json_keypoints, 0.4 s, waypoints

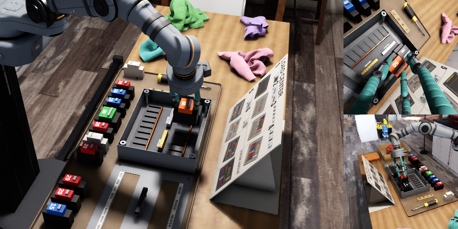R 670 -76 985, -1 47 -88, 0 88 47, 51. Base. Camera 838 -1136 1837, -15 75 -65, 97 22 3
{"arm": {"points": [670.6, -132.4, 1091.1, 669.8, -107.4, 968.4, 669.7, -44.4, 1002.0]}, "base": [0.0, 0.0, 0.000]}

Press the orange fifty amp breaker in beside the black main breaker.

{"arm": {"points": [670.8, -121.3, 1052.2, 670.8, -79.5, 938.5, 670.8, -51.0, 953.6]}}
